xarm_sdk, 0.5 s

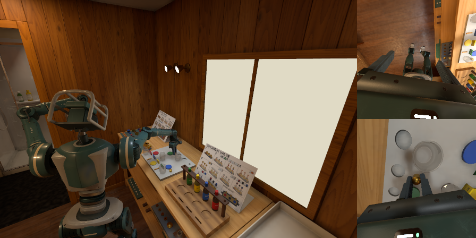R 515 -544 70, -5 -7 -100, -80 60 0, 21. L 400 116 435, 0 0 -100, 0 -100 0, 110. Base. Camera -795 -366 893, 93 -15 -34, -16 -99 0
right.set_servo_cartesian([514.9, -543.7, 69.9, -179.8, -4.6, -127.0])
right.set_gripper_position(160)
left.set_servo_cartesian([400.2, 116.4, 434.7, 180.0, 0.0, 0.1])
left.set_gripper_position(850)
base.move(0.0, 0.0, 0.0)

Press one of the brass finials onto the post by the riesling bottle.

right.set_servo_cartesian([504.6, -544.5, 118.0, -179.8, -4.9, -126.7])
right.set_gripper_position(0)
left.set_servo_cartesian([400.2, 116.3, 434.7, 180.0, 0.0, 0.1])
base.move(0.1, 0.1, 0.0)
